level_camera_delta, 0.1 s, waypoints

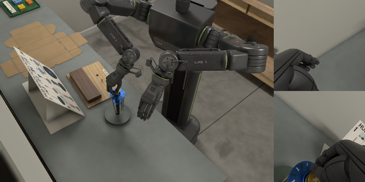R -99 959 816, 0 100 0, -86 0 -51, 0, tips 23 44 99, 18 48 105, 5 43 103, -9 36 47, -18 35 43. L 45 808 612, 0 100 0, 60 0 80, 81, tips 13 10 103, 18 -89 104, 3 -90 105, -11 -90 102, -24 -88 86. Base. Camera 1155, 0 76 65, 100 0 0

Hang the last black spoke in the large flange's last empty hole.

R502501501500498500525t490475505i501512501m501518503r500498506l501498505 L501500500500500500500 B500500500
